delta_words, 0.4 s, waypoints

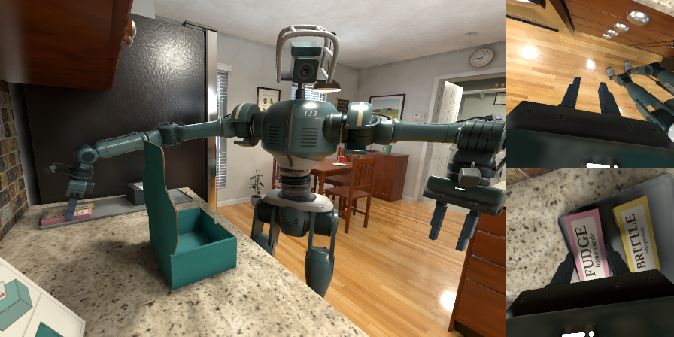R -618 323 743, -25 96 -15, -54 -1 84, 56. L 405 217 430, -14 99 -4, -55 -5 84, 34. Base. Camera 1266, 1 19 98, 100 -3 0

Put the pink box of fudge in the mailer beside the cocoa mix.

R right 4 up 16 away 2 ccw 1 close 5 L right 0 tipaway 0 B500500500
